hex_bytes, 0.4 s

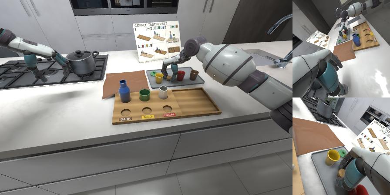R 148 409 654, 1 100 0, -65 0 76, 31, tips 22 31 153, 30 83 154, 6 82 154. L -425 280 465, 0 100 0, -82 0 -58, 64, tips 22 -16 153, 30 -101 154, 6 -100 154. Base. Head 0 42. Camera 1359, 0 67 74, 100 0 0

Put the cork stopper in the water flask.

800800800800800800E488028098018007C38017F97F47FE800800800800800800768800800800800800800800800800800800800800800
